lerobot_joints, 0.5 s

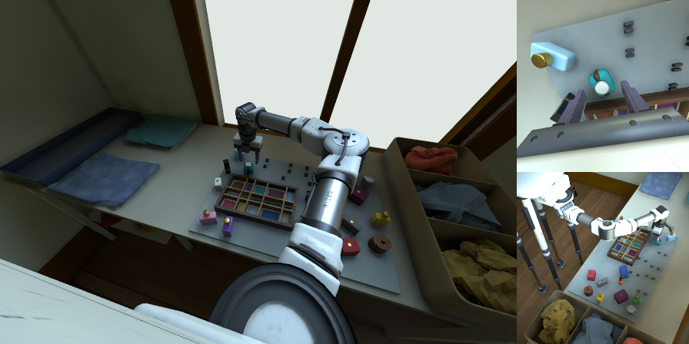R joints 20 99 -100 83 -80 81 61, 784 209 85, -1 0 -100, 2 -100 0, 64. Torso joints 610. Base. Camera 247 21 621, 65 18 -74, 26 -97 0
{"j1.pos": 20.1, "j2.pos": 98.6, "j3.pos": -100.1, "j4.pos": 83.5, "j5.pos": -79.7, "j6.pos": 81.2, "j7.pos": 60.9, "grip.pos": 58, "t1.pos": 610.4, "forward.pos": 0.0, "left.pos": 0.0, "turn_left.pos": 0.0}

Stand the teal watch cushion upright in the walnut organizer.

{"j1.pos": 19.6, "j2.pos": 96.1, "j3.pos": -101.3, "j4.pos": 83.7, "j5.pos": -82.2, "j6.pos": 79.6, "j7.pos": 47.0, "grip.pos": 22, "t1.pos": 610.4, "forward.pos": 0.0, "left.pos": 0.0, "turn_left.pos": 0.0}
